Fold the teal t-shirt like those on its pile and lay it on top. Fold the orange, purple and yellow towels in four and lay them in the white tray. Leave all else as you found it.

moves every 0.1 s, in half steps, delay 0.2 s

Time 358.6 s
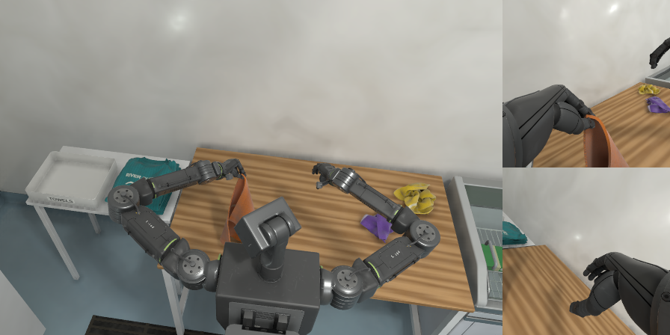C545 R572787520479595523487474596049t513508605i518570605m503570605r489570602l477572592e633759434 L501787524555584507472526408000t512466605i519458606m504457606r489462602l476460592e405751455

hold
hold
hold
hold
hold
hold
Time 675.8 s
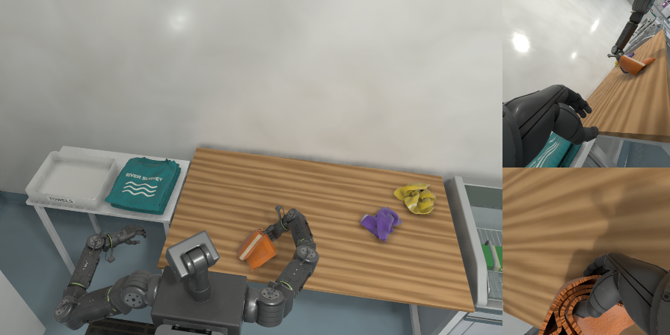C545 R523895529412528462507587548050t512507604i517571605m503569605r489571602l477571592e561840462 L393878511548582533433558453024t512479604i518442605m503442605r489442602l477440592e355851415

R504494502
R506494502504500500500
R508494501506500500500
R508494501507500499500
R508494501507500499500
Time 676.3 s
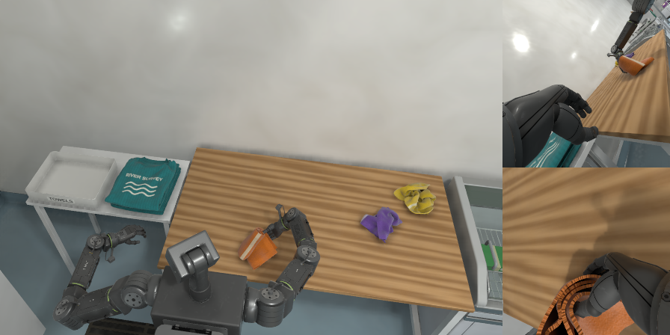C545 R523894529412529462507586550048t512509604i517570605m504570605r489570602l477572592e562839461 L393878511548582533433558453024t512479604i518442605m503442605r489442602l477440592e355851415

R508494501507500499500
R508494501
R508494501506500500500
R513494499509500499500
R521492496512498498500
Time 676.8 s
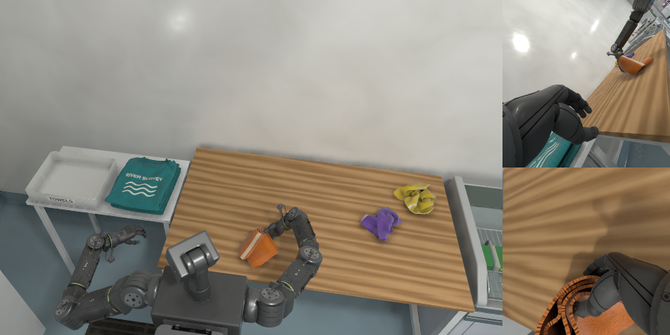C545 R525893530412532464508584554048t512509604i517570605m504570605r489570602l477572592e564839460 L393878511548582533433558453024t512479604i518442605m503442605r489442602l477440592e355851415

R528492494512498496500e525486487
R531492493512498496500
R531492493512498496500
R531492493513498495500
R531492493513496495500
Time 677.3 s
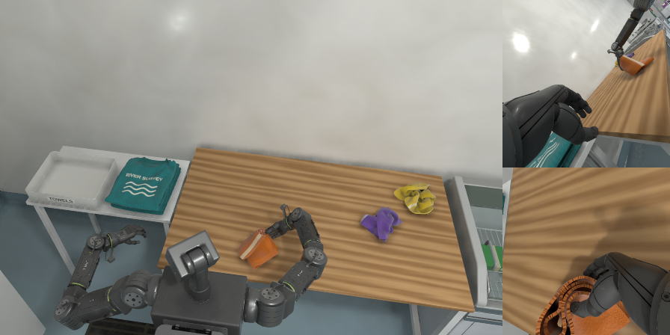C545 R529891530413536465509579561048t512509604i517570605m504570605r489570602l477572592e568837458 L393878511548582533433558453024t512479604i518442605m503442605r489442602l477440592e355851415

R532490492513496495500
R531490493512496496500
R531490493514498497500
R528486490518496494500
R527480487524496490500
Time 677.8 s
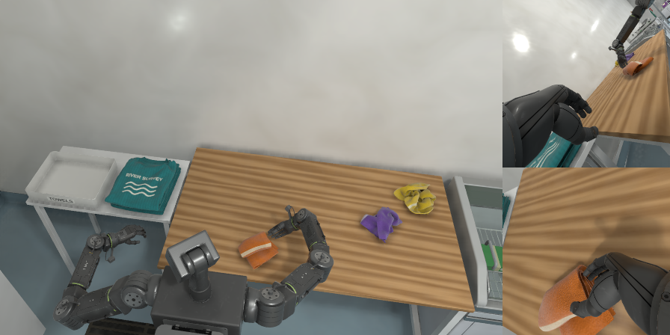C545 R536889529415542467510573568048t512509604i517570605m504570605r489570602l477572592e573836454 L393878511548582533433558453024t512479604i518442605m503442605r489442602l477440592e355851415

R526474485527494487500
R525472482529494488500
R525472482529494488500
R525472482529494488500
R524472484530494486500
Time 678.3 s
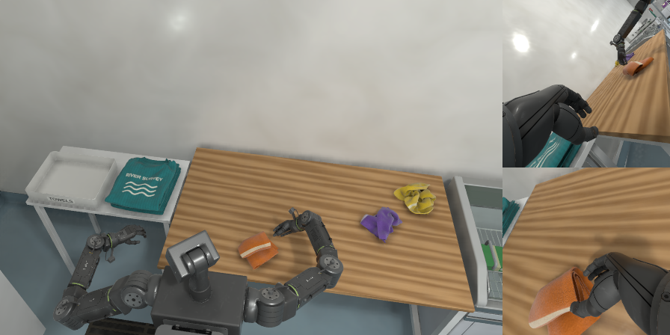C545 R541885527420553472512560579048t512509604i517570605m504570605r489570602l477572592e581833448 L393878511548582533433558453024t512479604i518442605m503442605r489442602l477440592e355851415

R524474484529494488500
R516480487521496491500
hold
hold
hold
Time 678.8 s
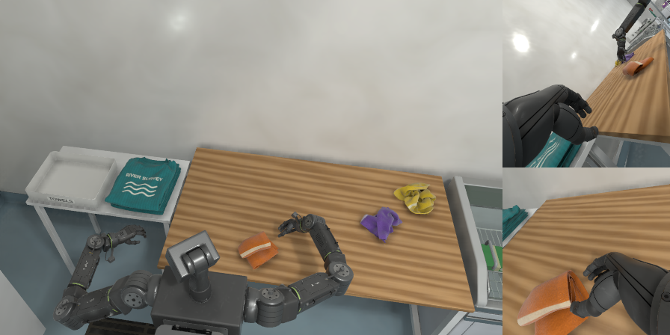C545 R546880525426564480513543589048t512509604i517570605m504570605r489570602l477572592e588831439 L393878511548582533433558453024t512479604i518442605m503442605r489442602l477440592e355851415

hold
R495502491512496498500t500497500i500503500m500503500r500503500l500503500e508492490
R488500486523494497500t500495500i500505500m500505500r500505500l500505499
R484500480531492493500
R482500480535492495500
R482500480535490493500
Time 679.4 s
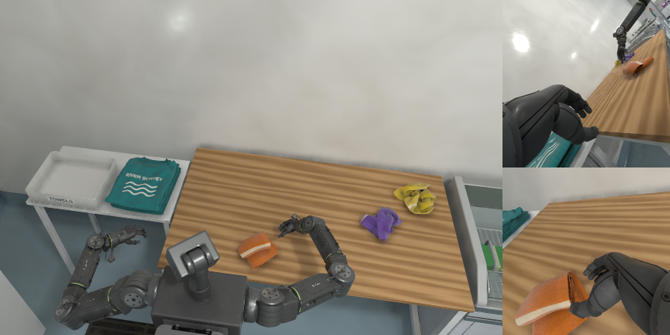C545 R545880524427566483512537592053t512507604i517572605m504572605r489573602l477575592e589830437 L393878511548582533433558453024t512479604i518442605m503442605r489442602l477440592e355851415

R482500480536490496500
R482500480537490494500
R482500480536492496500
R483500478535492493500
R483500478535492493500
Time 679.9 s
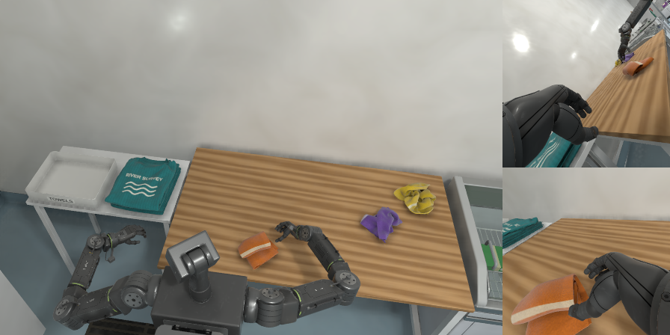C545 R542880521430572495507513599058t512504604i517575605m504575605r489575602l477577591e593830429 L393878511548582533433558453024t512479604i518442605m503442605r489442602l477440592e355851415

R481502477535490493500
R482502480536490496500
R482502480536490496500
R482502480536492496500
R481502479535492493500
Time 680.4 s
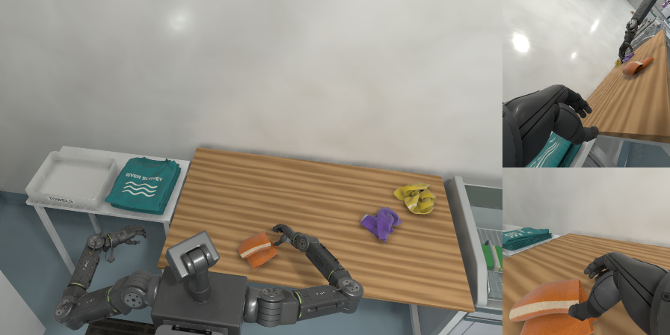C545 R538880517434574510500487599058t512504604i517575605m504575605r489575602l477577591e594832423 L393878511548582533433558453024t512479604i518442605m503442605r489442602l477440592e355851415

R481502479535492493500
R481502479535490493500
R482504480536490496500
R484504480537490494500
R485504479537492494500
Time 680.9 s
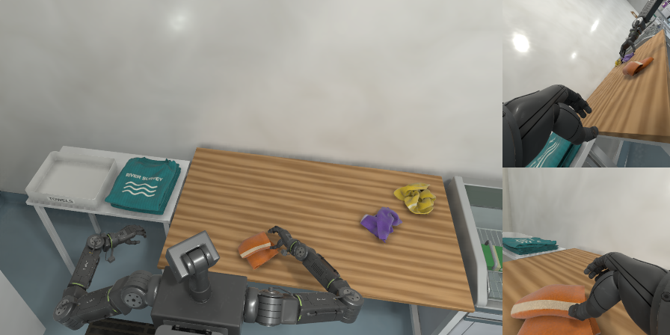C545 R534880514436573524493463593058t512504604i517575605m504575605r489575602l477577591e594838417 L393878511548582533433558453024t512479604i518442605m503442605r489442602l477440592e355851415

R485504479537492494500
R485504479537492494500
R485504479537492494500
R487504479535492493500
R487504479535492493500
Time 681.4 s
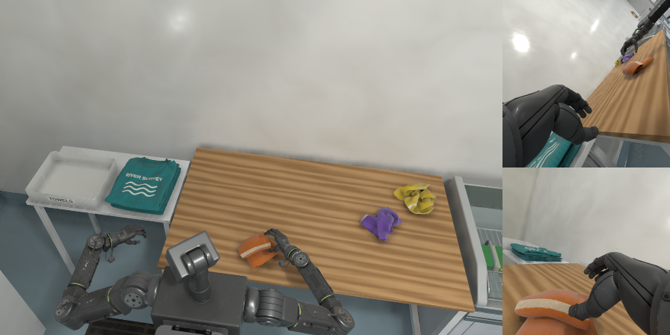C545 R530880510436567538485441579058t512504604i517575605m504575605r489575602l477577591e586855407 L393878511548582533433558453024t512479604i518442605m503442605r489442602l477440592e355851415

R486506481535492495500
R486512488525494497500
R486518496e469524496
R486520503
R487522505503500499500
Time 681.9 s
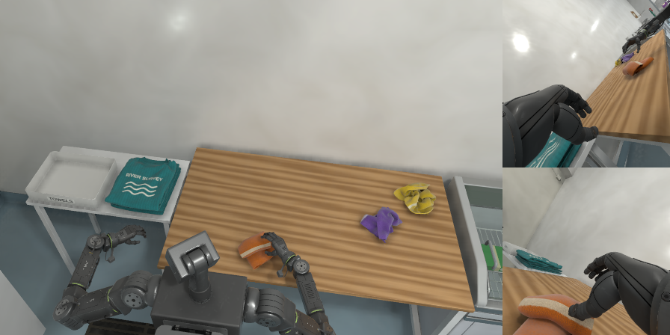C545 R527880507437559550478425562058t512504604i517575605m504575605r489575602l477577591e573869400 L393878511548582533433558453024t512479604i518442605m503442605r489442602l477440592e355851415

R487522505
R487522505
R487524505
R487524505
R487524505
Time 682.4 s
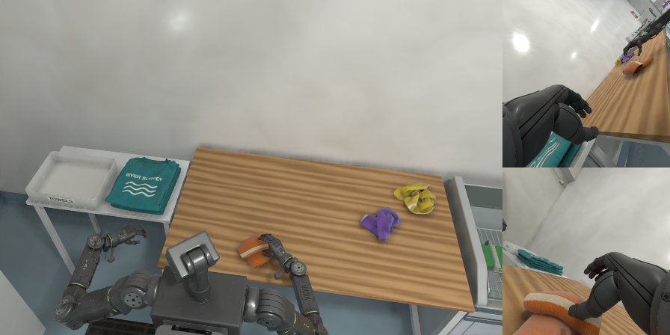C545 R524884508437558551478423560058t512504604i517575605m504575605r489575602l477577591e569872401 L393878511548582533433558453024t512479604i518442605m503442605r489442602l477440592e355851415

R489524506
R489524506
R489522506
R492516503
hold
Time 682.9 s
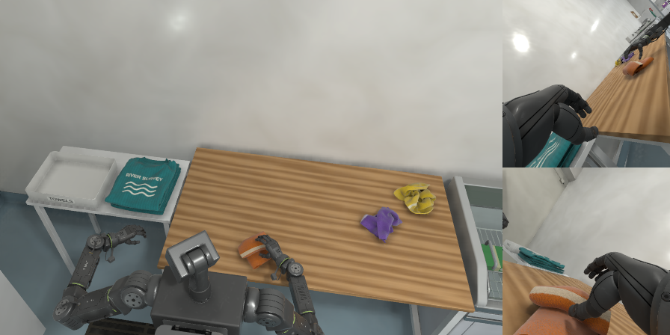C545 R522889510437558551478423560058t512504604i517575605m504575605r489575602l477577591e565874402 L393878511548582533433558453024t512479604i518442605m503442605r489442602l477440592e355851415

hold
hold
R498504504
R495508511
R496510516
R495510517
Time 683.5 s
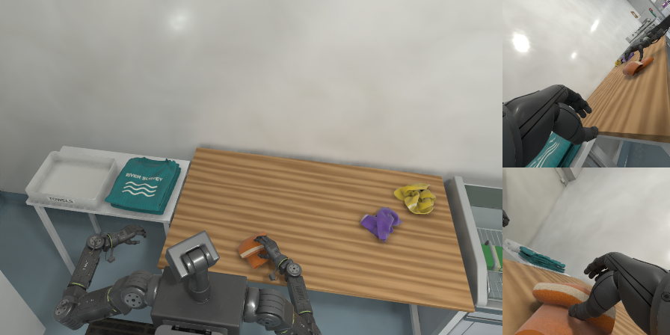C545 R520891511437558551478423560058t512504604i517575605m504575605r489575602l477577591e563875403 L393878511548582533433558453024t512479604i518442605m503442605r489442602l477440592e355851415

R495510517
R493510517
hold
hold
hold
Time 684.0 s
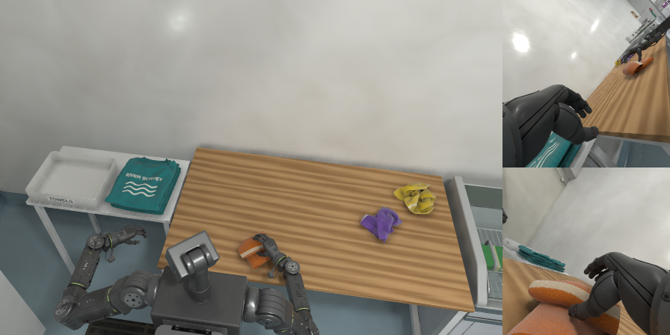C545 R519892514437558551478423560058t512504604i517575605m504575605r489575602l477577591e561877407 L393878511548582533433558453024t512479604i518442605m503442605r489442602l477440592e355851415

hold
R502504501t500504500i500497500m500497500r500497500l500498501
R502506501t500510500i500491500m500492500r500492500l500492501
R499508502t500513500i500488500m500488500r500488500l500488501
R500508500t500512500i500488500m500488500r500488500l500489500
R500508500t500511500i500488500m500488500r500488500l499491499
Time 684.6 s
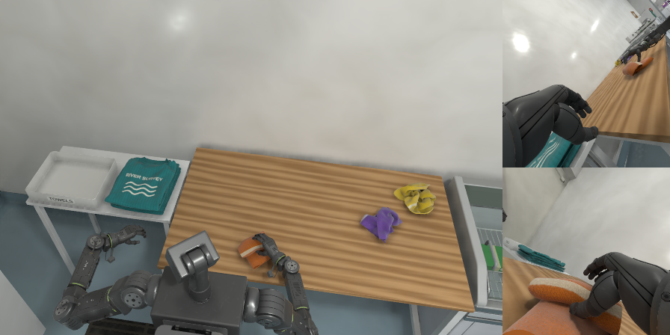C545 R519893515437558551478423560048t512509604i517570605m504570605r489570602l477572592e560877408 L393878511548582533433558453024t512479604i518442605m503442605r489442602l477440592e355851415

R500508500t500510500i500488500m500488500r500488500l499491500
R499508502t500509500i500488500m500488500r500488500l500489500
R499508502t500509500i500494500m500494500r500494500l500494500
R499508502t500503500i500495500m500495500r500495500l500494500
R500508500t500505500
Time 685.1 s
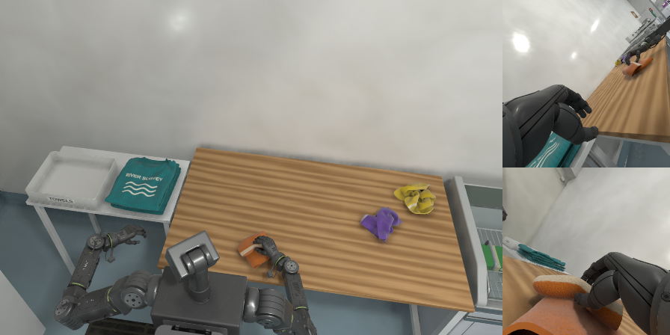C545 R518894516437558551478423560018t512523605i517553606m504553606r489554602l477557592e559877408 L393878511548582533433558453024t512479604i518442605m503442605r489442602l477440592e355851415

R500508500t501507498i500494498m500497499r500494500l500493500
R500508500t502519493i500488495m500494497r500493500l500492500
R499508502t503525490i499485494m500492496r500493499l500493500
R499508502t503520493i499488496m500494498
R501508503t504517494i499489497
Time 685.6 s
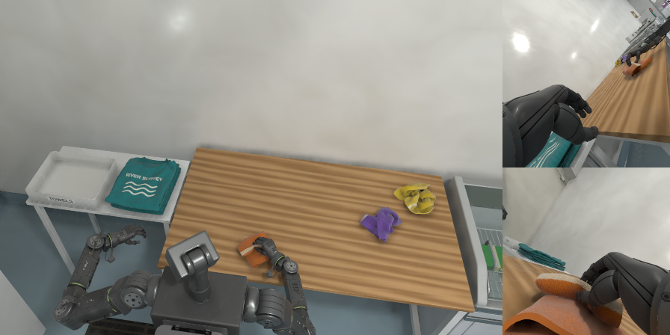C545 R518896516437558551478423560008t511528604i518549605m503549605r489546603l476547592e558878409 L393878511548582533433558453024t512479604i518442605m503442605r489442602l477440592e355851415

R502508501t504516495i500490497r501497499
R502508501t503513496i500491497m500496498r501496499l500499500
R499508502t503511497i500493498m500497499
R499508502t502508498i499494498l500499500
R500506500t502507498i499495498
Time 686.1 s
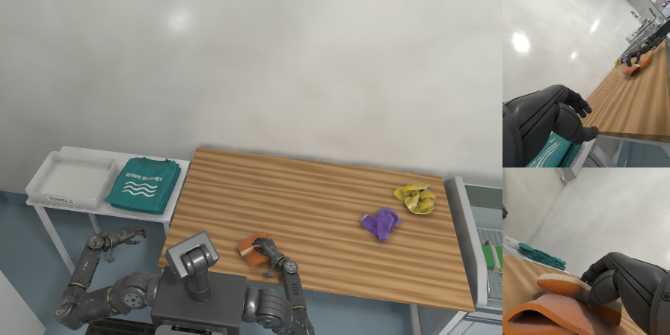C545 R518897517437558551478423560008t511528604i518549606m503548605r489545603l476544592e557878410 L393878511548582533433558453024t512479604i518442605m503442605r489442602l477440592e355851415

Rt502506499i499495499
Rt502505499m500498500l500499500
Ri500496499
Rr500497499
hold
Rt501505499
Rr501497499
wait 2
Re492504499
Re481510499
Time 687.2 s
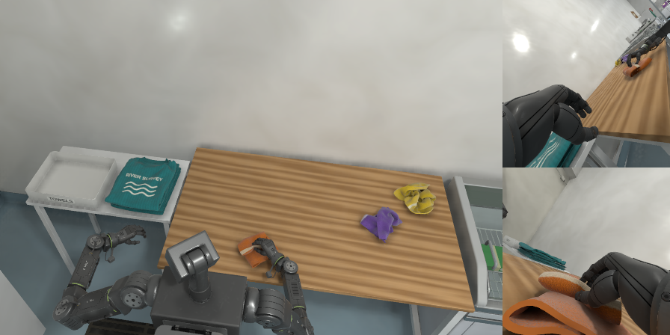C545 R518897517437558551478423560010t512525605i518549606m503547606r489543603l477542592e557878410 L393878511548582533433558453024t512479604i518442605m503442605r489442602l477440592e355851415

R500496500497500501500
R499488502496500500500
R500482504
R500480504494500498500
R498478504494500498500
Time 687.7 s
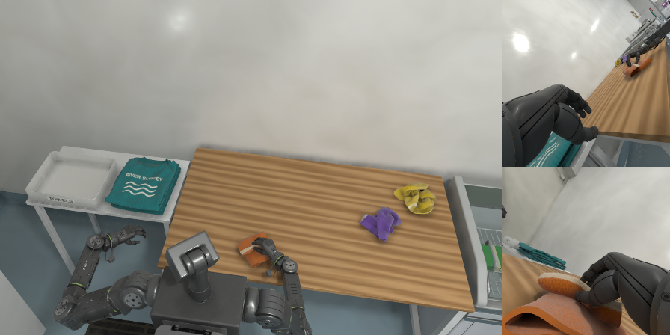C545 R518896517437559550478424561010t512525605i518549606m503547606r489542603l477542592e555879410 L393878511548582533433558453024t512479604i518442605m503442605r489442602l477440592e355851415

R498476504494500498500
R499476502494500498500
R499476502494500498500
R501468503493502497500
R500460500488502497500
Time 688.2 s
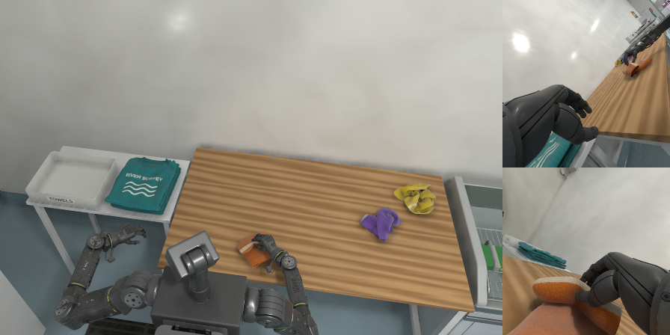C545 R517892518438562548476427564010t512525605i518549606m503547606r489542603l477542592e560877411 L393878511548582533433558453024t512479604i518442605m503442605r489442602l477440592e355851415

R501452498484502496500
R502448496483502495500
R502448496481504494500
R502446494483504495500
R502446494483504495500
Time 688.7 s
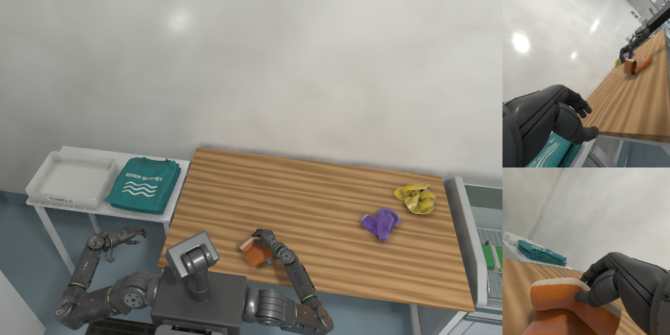C545 R517883519441569542475435571010t512525605i518549606m503547606r490541602l477542592e572868414 L393878511548582533433558453024t512479604i518442605m503442605r489442602l477440592e355851415

R502446494482504497500
R502448496480504496500
R501448498481504494500
R488448497481506494500
R474448496482512497500
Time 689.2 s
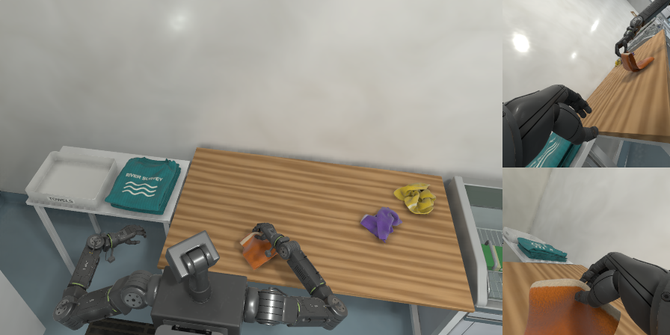C545 R517872518445576534475446580010t512525605i518549606m503546606r490541602l477542592e583855419 L393878511548582533433558453024t512479604i518442605m503442605r489442602l477440592e355851415

R464448494482516497500
R459448494481518499500
R456448492481518499500
R455448494481518499500
R455448494484518498500
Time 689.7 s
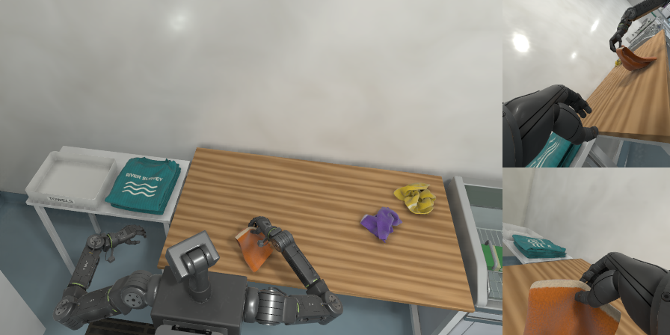C545 R511862517450582528480458588010t512525605i518548606m503546606r490541602l477542592e580857424 L393878511548582533433558453024t512479604i518442605m503442605r489442602l477440592e355851415

R455448494484518498500e468492567
R456448492484518498500e470482572
R456448492482518497500e473470575
R456448492482516497500e475458581
R456450492482516497500e478448580
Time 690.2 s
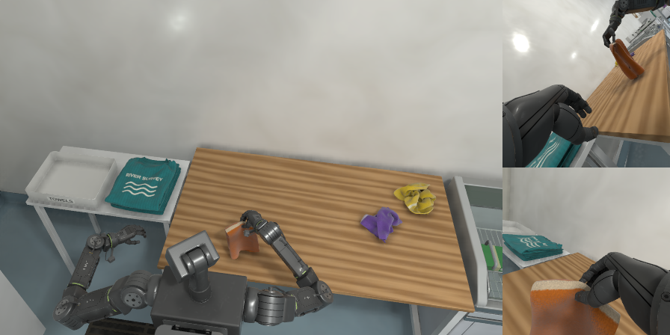C545 R502851516455586524492469595009t512525605i518548606m503547606r490541602l477542592e573858436 L393878511547582533433558453024t512479604i518442605m503442605r489442602l477440592e355851415

R468462493486512498500e483456562
R483478495492508499500e488470538
hold
hold
hold
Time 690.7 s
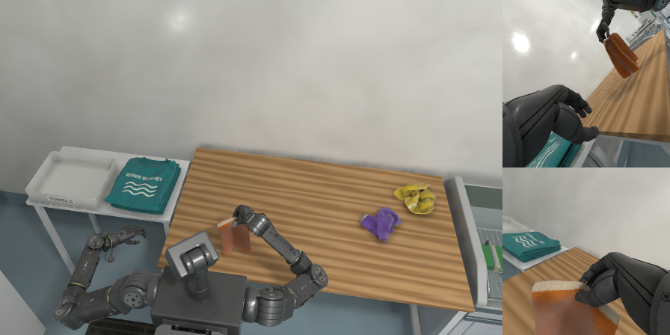C545 R495843515458589519500479598009t512525605i518548606m503547606r490541602l477542592e569850449 L393878511548582533433558453024t512479604i518442605m503442605r489442602l477440592e355851415

hold
Rt501505499
hold
hold
hold
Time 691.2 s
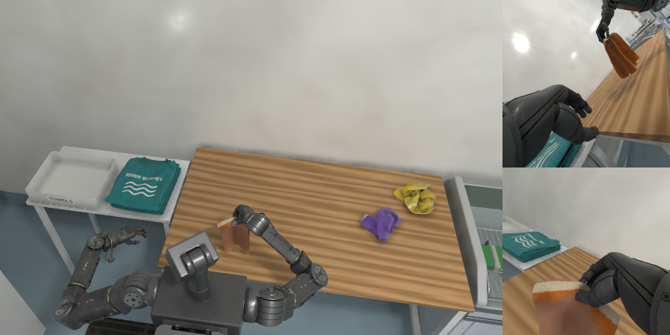C545 R495843515458589519500479598009t512525605i518548606m503546606r490541602l477542592e569850449 L393878511548582533433558453024t512479604i518442605m503442605r489442602l477440592e355851415

hold
hold
hold
hold
hold
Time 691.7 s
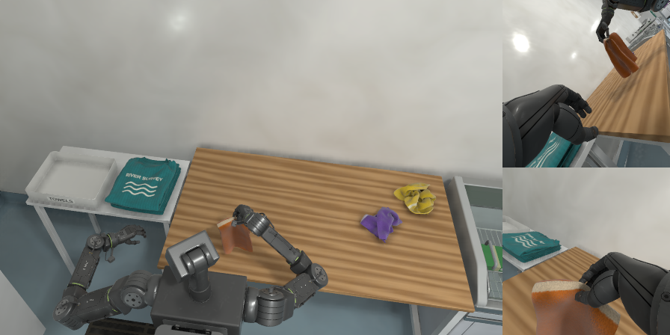C545 R495843515458589519500479598009t512525605i518548606m503546606r490541602l477542592e569850449 L393878511548582533433558453024t512479604i518442605m503442605r489442602l477440592e355851415

hold
hold
hold
hold
R502498496 L501498498
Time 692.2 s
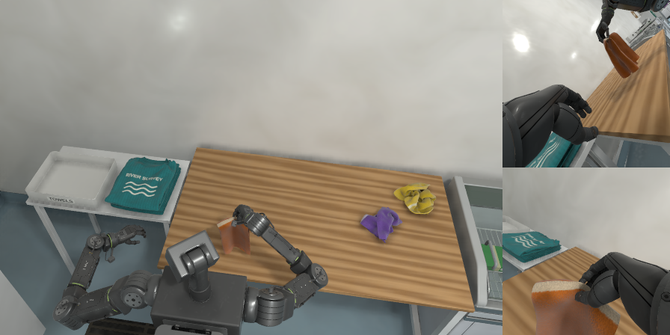C545 R495843515458589519500479598009t512525605i518548606m503546606r490541602l477542592e569850449 L393878511548582533433558453024t512479604i518442605m503442605r489442602l477440592e355851415

R502488496e499482502 L501486498e499484502
R502470496e499464502 L501468498e499464502
R501450498e498448504 L502450496e497448501
R502440496e500440506 L502440496e496440500
R502436496e499438508 L503436497e495438502
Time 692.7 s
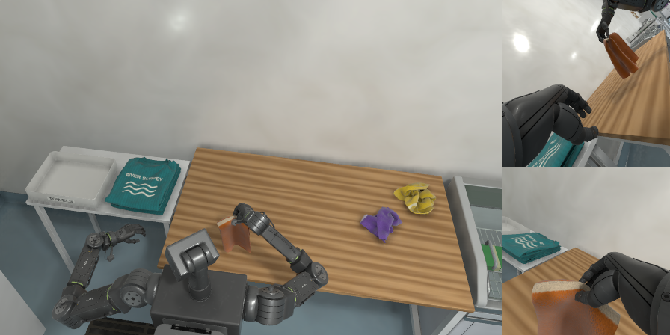C545 R495840515458589519500479598009t512525605i518548606m503546606r490541602l477542592e569848449 L393875511548582533433558453024t512479604i518442605m503442605r489442602l477440592e355849415

R503444499e500442504 L503442499e497442503
R503458499e501450498 L503458499e501450503
L501478498
hold
hold
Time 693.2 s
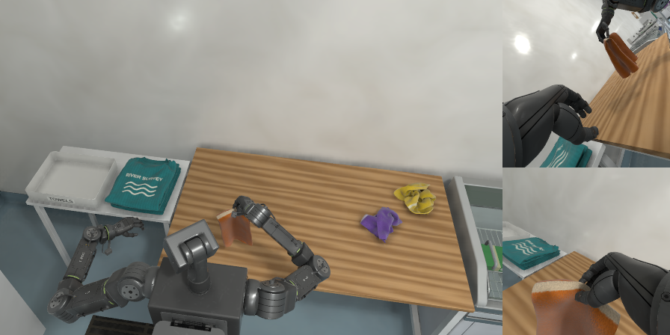C545 R495829515458589519500479598009t512525605i518548606m503546606r490541602l477542592e569837450 L393863511548582533433558453024t512479604i518442605m503442605r489442602l477440592e354838415

hold
hold
hold
B499502499
B498508496
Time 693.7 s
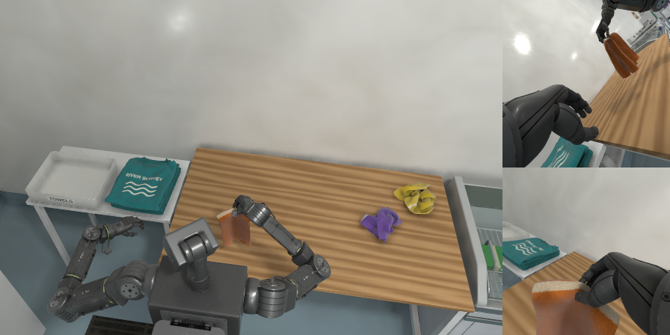C545 R495828515458589519500479598009t512525605i518548606m503546606r490541602l477542592e569835449 L393863511548582533433558453024t512479604i518442605m503442605r489442602l477440592e355836415

B495516491
B493524487
B491531483
B490537480
B488543477
